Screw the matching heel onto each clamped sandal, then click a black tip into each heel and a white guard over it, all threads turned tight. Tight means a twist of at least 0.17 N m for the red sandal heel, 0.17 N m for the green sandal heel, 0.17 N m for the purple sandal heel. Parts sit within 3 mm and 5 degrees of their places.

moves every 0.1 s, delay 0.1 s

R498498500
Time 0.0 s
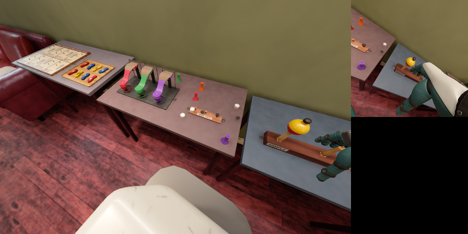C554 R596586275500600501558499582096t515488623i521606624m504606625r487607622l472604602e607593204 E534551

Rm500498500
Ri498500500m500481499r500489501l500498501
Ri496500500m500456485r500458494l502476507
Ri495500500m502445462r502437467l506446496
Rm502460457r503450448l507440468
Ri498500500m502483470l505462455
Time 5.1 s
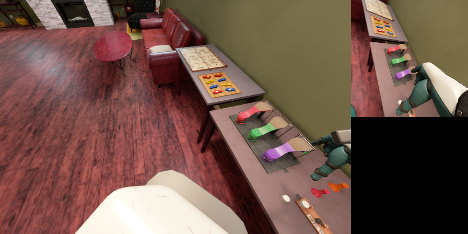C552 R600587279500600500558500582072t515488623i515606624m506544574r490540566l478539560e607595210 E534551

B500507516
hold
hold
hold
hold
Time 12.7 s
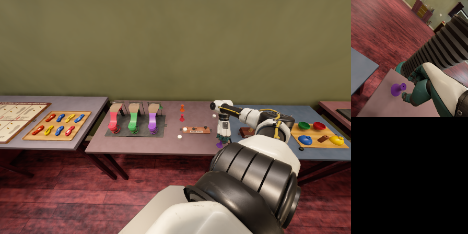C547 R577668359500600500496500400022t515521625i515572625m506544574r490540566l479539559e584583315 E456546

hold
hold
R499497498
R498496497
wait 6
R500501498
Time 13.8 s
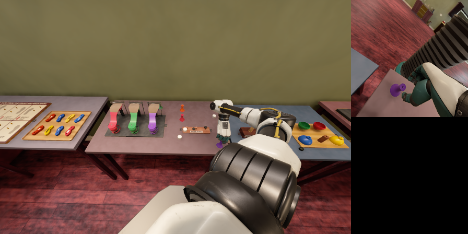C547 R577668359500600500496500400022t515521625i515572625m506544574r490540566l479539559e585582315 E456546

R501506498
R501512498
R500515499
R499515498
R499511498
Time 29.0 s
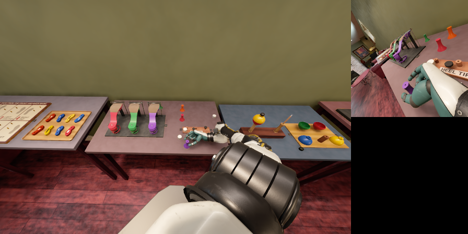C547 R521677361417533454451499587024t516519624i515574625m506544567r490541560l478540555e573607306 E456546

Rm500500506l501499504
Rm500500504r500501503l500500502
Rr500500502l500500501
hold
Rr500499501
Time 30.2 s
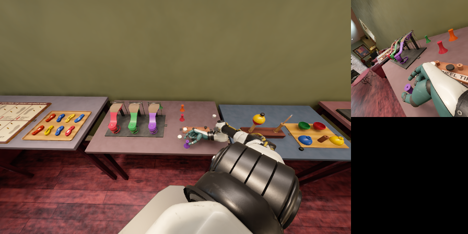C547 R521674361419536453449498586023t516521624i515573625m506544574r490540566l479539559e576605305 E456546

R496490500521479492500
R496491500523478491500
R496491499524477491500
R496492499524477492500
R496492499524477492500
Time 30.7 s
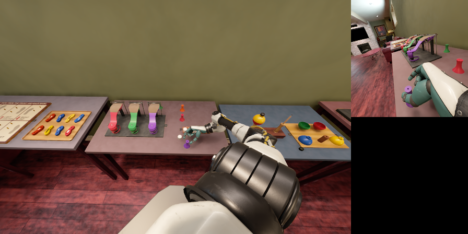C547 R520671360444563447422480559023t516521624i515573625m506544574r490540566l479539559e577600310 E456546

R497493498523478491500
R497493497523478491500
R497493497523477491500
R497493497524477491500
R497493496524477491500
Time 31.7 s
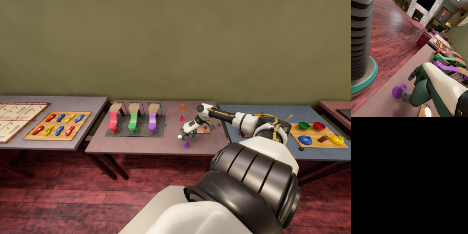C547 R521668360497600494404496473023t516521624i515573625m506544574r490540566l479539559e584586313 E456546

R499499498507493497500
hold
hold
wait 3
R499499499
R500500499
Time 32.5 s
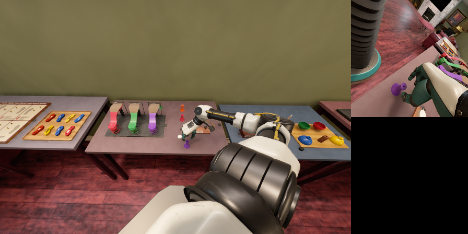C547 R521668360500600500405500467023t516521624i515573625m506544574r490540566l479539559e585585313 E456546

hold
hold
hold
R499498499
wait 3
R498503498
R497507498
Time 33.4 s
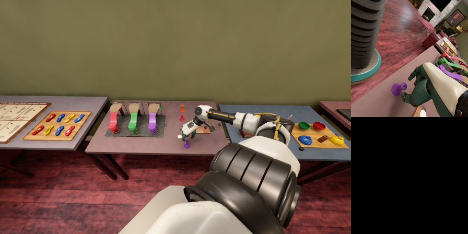C547 R521668360500600500405500467023t516521624i515573625m506544574r490540566l479539559e585586313 E456546

R496512497
R497514498
R497514498
R498511499
R499505499
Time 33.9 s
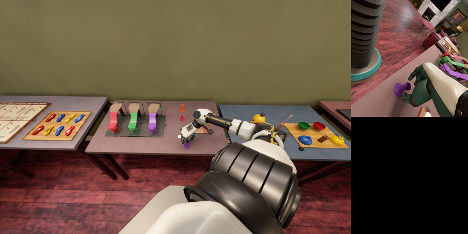C547 R520675359500600500405500467023t516521624i515573625m506544574r490540566l479539559e582596309 E456546

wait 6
R499498500
hold
hold
Rt499504500i500496500
hold
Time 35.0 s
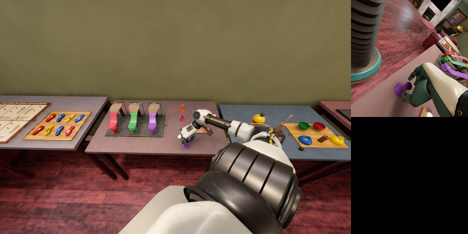C547 R520675359500600500405500467022t516521624i515573625m506544574r490540566l479539559e581596309 E456546

Ri500496500
Rt500503500i500496500
Rt500503500i500496500
Rt500503500i500496500
Rt500503500i500496500
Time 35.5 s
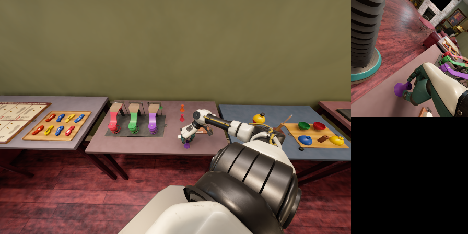C547 R520675359500600500405500467014t515526624i515567625m506544574r490540566l479539559e581596309 E456546

Rt500503500i500496500
Rt500503500i500496500
Rt500503500i500496500
Rt500499500i500499500
Rt500507498i501493497m500500499r500500499
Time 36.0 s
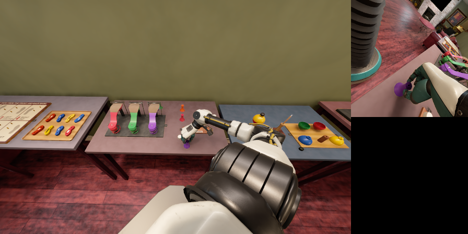C547 R520675359500600500405500467009t515529624i515562626m506544574r490540566l479539559e581596309 E456546

Rt501515496i502486495m500500497r500500497l500500497
Rt502520494i503482494l501500497
Rm500500497r500500497
Ri503482493m500500497r500500497l501501498
Rt501518494m500500497l500500498
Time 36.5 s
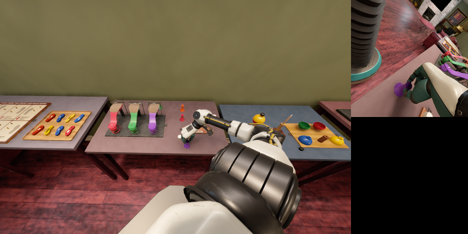C547 R520675359500600500405500467006t516531624i516560625m507544571r490540562l479540556e581596309 E456546

Rm500500497r500500497l500500498
Rm500500497r500500497l500500498
hold
R499495500m500500497r500501498l500501498
R499489500
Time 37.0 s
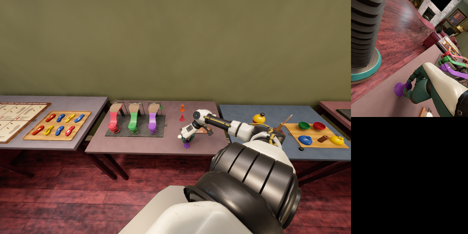C547 R520675359500600500405500467006t516531624i516560625m507544566r490540558l479540553e581596309 E456546

R491480504501501500500m500500497l500501498
R477472510500503500500m500501498r499501499
R460466517500506500500
R448463523500508500500
R441463527500510500500r500501499l500501500
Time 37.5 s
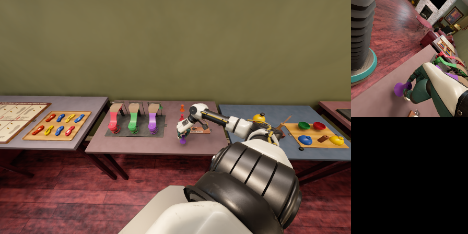C547 R510664364500600500404500472006t516531624i516560625m507545563r490542557l478541551e579595312 E456546

R438463529500511500500
R437465529500511500500
R437466529500511500500
R436468530500511500500
R435470530501511500500
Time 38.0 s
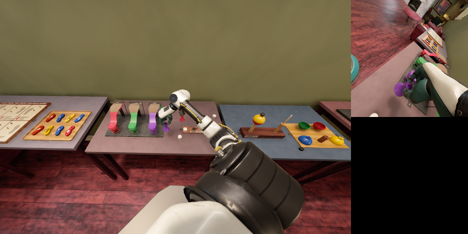C547 R479647380500600499400500492006t516531624i516560625m507545563r490542556l478542551e543613319 E456546

R438476528501510500500
R443485525501508500500
R458496519501506500500
R475506511501504500500
R491509505
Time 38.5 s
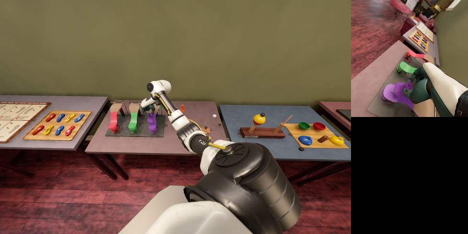C547 R456641391500600499400500503006t516531624i516560625m507545563r490542556l478542551e516609323 E456546

hold
hold
hold
hold
hold
R500499498
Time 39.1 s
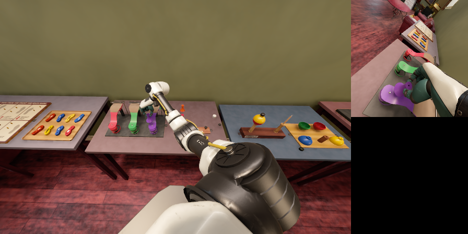C547 R455643392500600499400500505006t516531624i516560625m507545563r490542556l478542551e513608323 E456546

hold
hold
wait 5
R501497498
hold
R500498498
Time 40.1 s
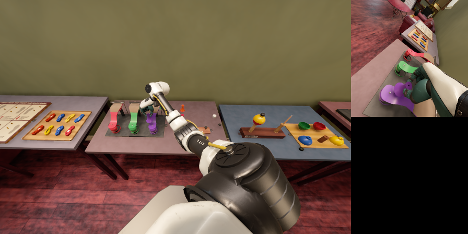C547 R455644392500600499400500505006t516531624i516560625m507545563r490542556l478542551e513609323 E456546

hold
hold
R504499494
R508501489
R511505486
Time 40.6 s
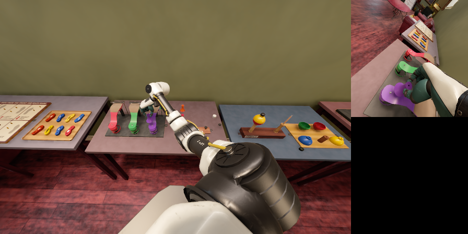C547 R456644391500600499400500505006t516531624i516560625m507545563r490542556l478542551e513609323 E456546

R510508486
R507510490
R504509494
R501508497
R500507498
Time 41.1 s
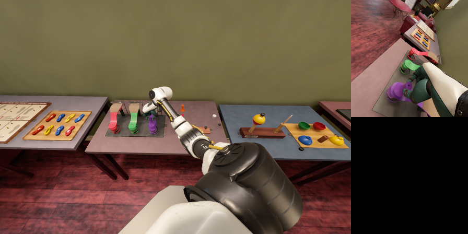C547 R459649387500600499400500505006t516531624i516560625m507545563r490542556l478542551e519614319 E456546

R500507498
R500506498501500500500
R500504498
hold
hold
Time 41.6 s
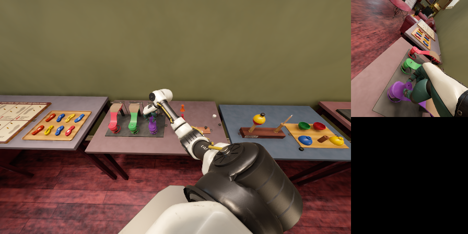C547 R459652387500600500400500505006t515531624i516560625m507545563r490542556l478542551e519615318 E456546

R500500499500522499500
R500500499500545499500
R500500498500560500500
R500500498500559501500
R500498498500547500500
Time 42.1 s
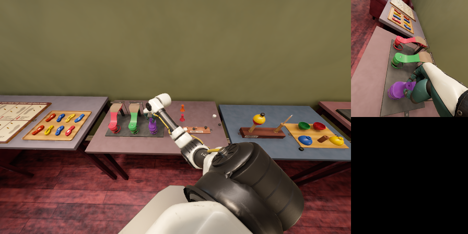C547 R459652387500600500423500564006t514531624i516560625m507545563r490542556l478542551e518623307 E456546

R500496498501532500500
R500496499501517499500
hold
R500496498500502500500
hold
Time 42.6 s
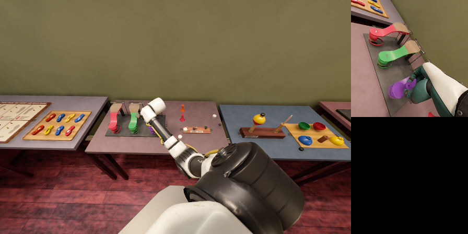C547 R459651387500600500445500584006t514531624i516560625m507545563r490542556l478542551e514625302 E456546

hold
R500498498t502510497i502491497
R500499498t501500500i500499500
Rt500498500i500502500
Rt500496500i500504500
Rt500490500i499510500m500500502r500499502l500499501
R500499498t501491500i500511500m500501504r500497503l501498505
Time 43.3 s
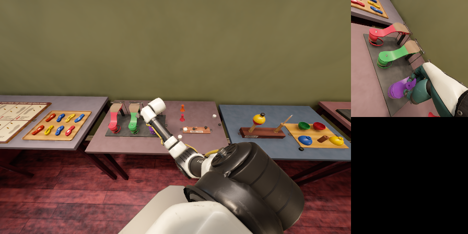C547 R459652387500600500445500584012t514528624i516564625m507545563r490542556l478542551e514625302 E456546

R504497492i500507500m500500506r500499506l500499503
R510496487t501498500i500502500m499500506r500499504l501498505
R515496490500498500500m499499505r500500503l501499504
R517497496500497500500m500499504r500500502
R517498497500496499500m500499503r500500502l500500502
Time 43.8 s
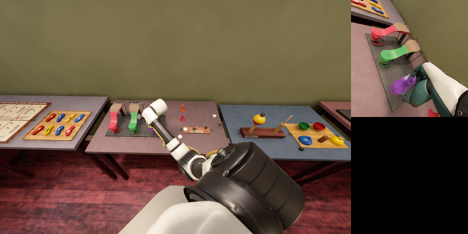C547 R463651384499600500444500583027t515520624i515579626m506545571r490540562l479539558e520627300 E456546

R514499492500496499500i500492499m500499502r500500502l500500502
R506499486500496500500i500491499r500500502
R498499483500496500500i501489499m500500501r500500502
R488499484500496500500i502489499
R480499486499495500500i502488499
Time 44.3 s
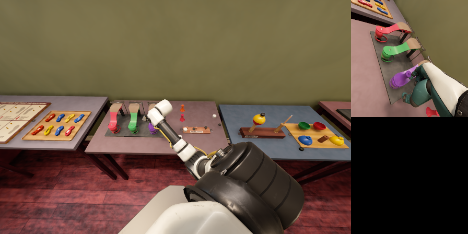C547 R467651381500600501440500580026t515520624i513579625m506543574r490540565l479539560e524628298 E456546

R477499493499494501500i502490499
R483500504500495500500i501501501
R495500514500495500500i500505501
R506500518500496500500i499506501
R514499515500496500500i499506500
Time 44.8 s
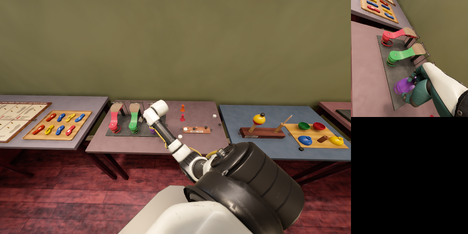C547 R461651381500600500434500576020t515520624i516567625m506544574r490540566l479539560e519627300 E456546

R519498511500496499500i498507501
R521498504500497499500i498503500
R517499495500497500500i498496500
R508499486501497500500i499493499
R498498482501496500500i499492499
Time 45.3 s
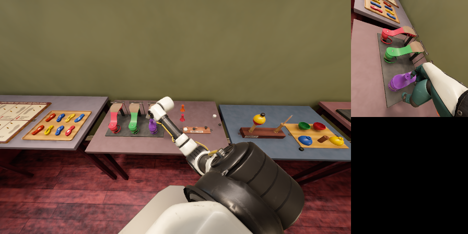C547 R467651384500600500429500571027t515520624i515580626m506544574r490540566l479539560e527625304 E456546

R489498482500496500500i500491499
R482498484499495500500i502489499
R478499487498494501500i502487499
R476499491498492502500i503487499
R479499497498491502500i503488499
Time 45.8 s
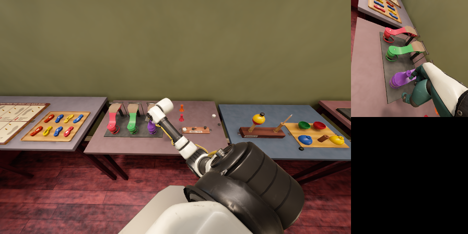C547 R465651381502600501428500569025t515520624i513576625m506543574r490540566l479539560e522626300 E456546

R484500501498491502500
R492500502498491502500
R499500501498491501500i501500500
R504500497499492501500i501504500
R506500492499493501500i501505501
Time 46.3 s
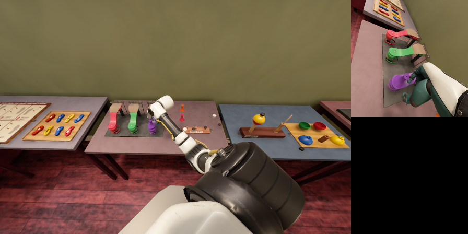C547 R465651386501600501422500563019t515520624i515564624m506544574r490540566l479539560e524624306 E456546

R504500486499494501500i501506501
R499500482499494500500i502503501
R491499480499494500500i503499500
R483499479499494500500
R478500484499494501500
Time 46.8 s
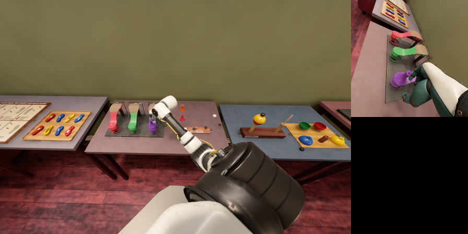C547 R468651382501600501418500557023t515520624i514573625m506544574r490540566l479539560e530624305 E456546

R480501497500494500500i502507501
R490501512500495500500i500505500
R499500519500496500500i498502500
R504499515500497500500
hold
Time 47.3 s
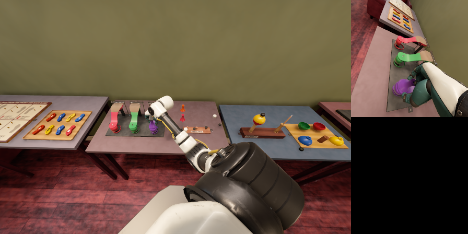C547 R463652383500600500414500551023t515520624i517573625m506544574r490540566l479539560e526623308 E456546

Ri498498500
hold
Ri499496500
R505498502i499495499
R510499506500499500500
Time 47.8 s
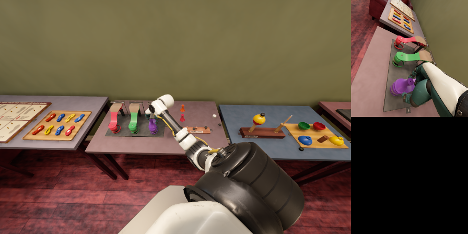C547 R463651385500600500413500549025t515520624i515576626m506544574r490540566l479539560e525622309 E456546

R515499507500497499500i499494499
R517499502500496499500i499492499
R514498493500496500500i500491499
R507498485500497500500i501492499
R499498480500496500500
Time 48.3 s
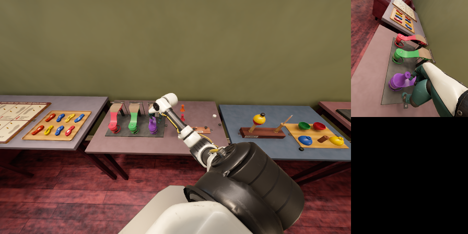C547 R468652386500600500411500545024t515520624i514575625m506544574r490540566l479539560e531621311 E456546

R490499478500496500500i501492499
R485499479499495501500i501494500
R487500489i500503501
R491500498i500506501
R495500502500498499500i500506501
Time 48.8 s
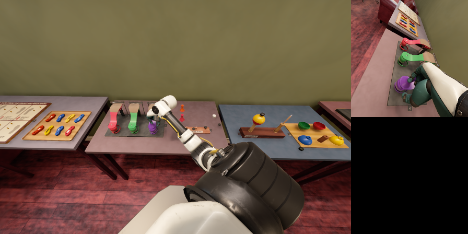C547 R465651381499600500408499540020t515520624i515567625m506544574r490540566l479539560e530623309 E456546

R496499502
R496498501500498500500i499504500
R496498505500498500500
R497498512500497500500i499505500
R501498517500497500500
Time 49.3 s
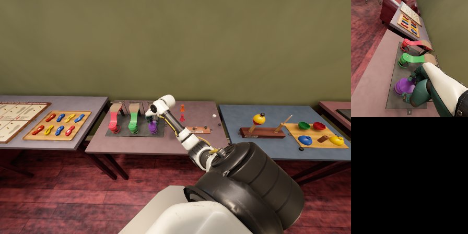C547 R463652381500600500407500537021t515520624i516570625m506544574r490540566l479539560e527622309 E456546

R507497520501497500500i498507501
R514498518502497500500i497507501
R518499511501497500500
R515499498500497500500i498496500
R509498487500497500500i499494499
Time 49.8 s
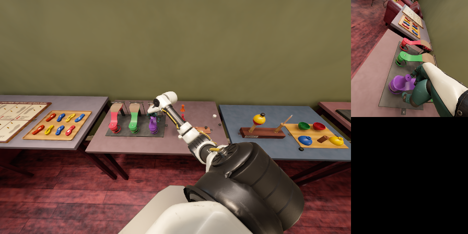C547 R467652388500600500405500531027t515520624i514580626m506544574r490540566l479539560e530618315 E456546

R501497481501496500500i500493499
R494498478500496500500i501490499
R499497497500500500500i502486499
Ri503484499
Ri503483499
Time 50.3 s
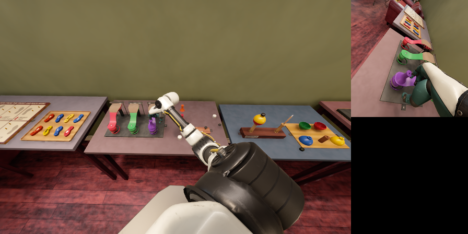C547 R468652385500600500405500531027t515520624i513580625m506544574r490540566l479539560e532619311 E456546

Ri503487499
Ri502490499
hold
R501501499i501501500
R504501499499499500500i500504501
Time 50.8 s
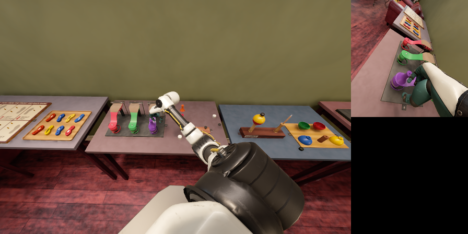C547 R469651386500600501405500530018t515520624i516563624m506544574r490540566l479539560e532619314 E456546

R501501505499496500500i500506501
R494500513499492500500i499507501
R484499514500488500500i499507501
R478499507500487500500i499507501
R476499495501486500500
